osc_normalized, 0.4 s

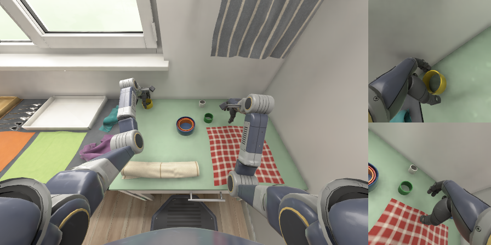R 530 -231 932, 7 0 -100, 100 0 7, 65, tips 14 7 124, 24 87 126, 6 87 126, -10 40 66, -22 39 60. L 727 255 841, 0 0 -100, -100 0 0, 82, tips 15 2 124, 24 -95 125, 6 -95 125, -10 -40 66, -21 -39 60. Base. Head 0 53. Camera 109 0 1420, 60 0 -80, 0 -100 0

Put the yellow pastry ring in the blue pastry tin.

[0.000, 0.000, 0.000, 0.000, 0.000, 0.000, -0.36, 0.000, 0.000, 0.000, 0.000, 0.000, 0.000, 0.000, 0.000, 0.000, 0.000, 0.000, 0.000, 0.000, 0.000, 0.000, -0.005, 0.000, -0.040, 0.000, 0.000, 0.000, -0.71, 0.000, 0.000, 0.000, 0.000, 0.000, 0.000, 0.000, 0.000, 0.000, 0.000, 0.000, 0.000, 0.000, 0.000, 0.000, 0.000, 0.000, 0.000, 0.000, 0.000]
